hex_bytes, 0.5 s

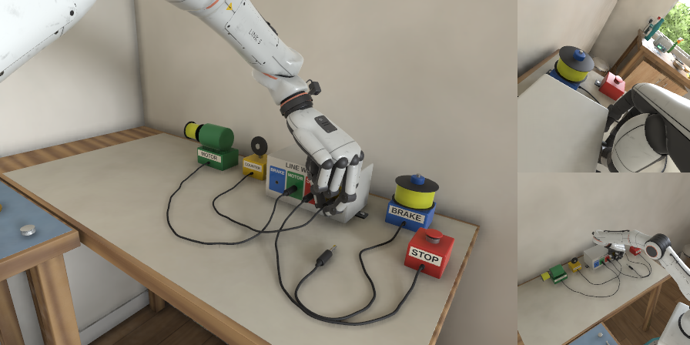R 155 332 664, 2 100 2, 73 0 -68, 6, tips 16 50 175, 33 77 178, 1 76 178, -14 59 81, -31 59 73. Base. Camera 384, 1 38 93, 100 -3 0

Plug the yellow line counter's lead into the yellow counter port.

79D80A802800800800FFF7F980E8008008008007FE7FB8078018127F78008008008048007FF
